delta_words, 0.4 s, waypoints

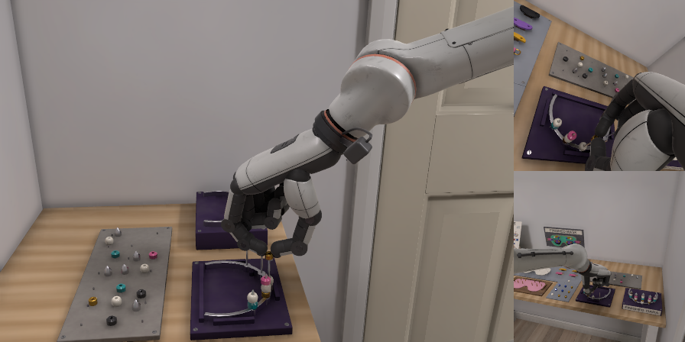R 21 378 647, -1 100 1, -96 -1 27, 0, tips 25 53 155, 26 78 157, 9 63 94, -14 59 84, -30 57 76. Base. Camera 440, 0 36 93, 100 -1 0

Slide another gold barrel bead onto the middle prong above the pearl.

R down 10 tipaway 0t501503499i500497499m500500500r500500500l501500500 B500500500
